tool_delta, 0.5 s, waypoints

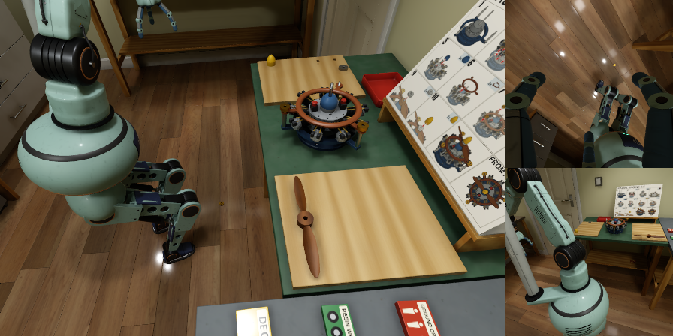R -409 467 1200, 0 100 -1, 43 -1 -90, 140, tips 0 -78 147, 67 39 147, -67 39 147. Base. Camera 1342, -3 74 67, 100 4 0

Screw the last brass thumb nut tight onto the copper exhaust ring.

R502500617500500500501t500500500i500500500m500500500 B500500500
